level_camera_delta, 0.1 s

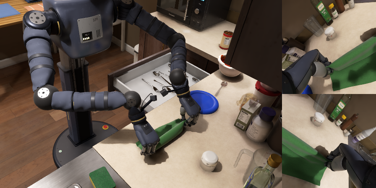R 88 797 629, 0 100 0, 67 0 -75, 0, tips 16 37 126, 22 52 126, 4 50 127, -13 47 122, -27 49 109. L 259 797 779, 0 100 0, -67 0 75, 0, tips 14 -38 126, 22 -50 125, 4 -51 126, -12 -47 121, -28 -49 109. Base. Camera 1741, 4 63 77, 100 -7 0

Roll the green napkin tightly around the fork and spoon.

R504506494500500500500t502521492i498490496m501492496r500501500l500500500 L505507495500500500500t503480493i498510496m501503498r500500500l500499500
